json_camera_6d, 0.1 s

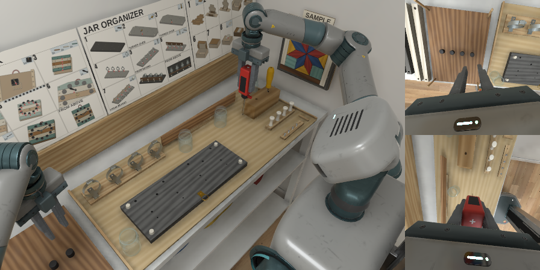R 163 -185 1124, 0 73 68, 70 49 -52, 42. L -376 239 771, 0 73 68, 51 -58 63, 31. Base. Camera 887, 0 -73 -68
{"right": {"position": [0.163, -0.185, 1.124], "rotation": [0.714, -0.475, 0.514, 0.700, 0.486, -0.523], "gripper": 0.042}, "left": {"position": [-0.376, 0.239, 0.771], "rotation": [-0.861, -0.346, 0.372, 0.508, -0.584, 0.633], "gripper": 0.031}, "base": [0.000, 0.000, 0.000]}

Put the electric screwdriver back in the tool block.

{"right": {"position": [0.193, -0.225, 1.166], "rotation": [0.720, -0.475, 0.506, 0.694, 0.494, -0.524], "gripper": 0.001}, "left": {"position": [-0.376, 0.239, 0.771], "rotation": [-0.861, -0.346, 0.372, 0.508, -0.585, 0.632], "gripper": 0.031}, "base": [0.000, 0.000, 0.000]}
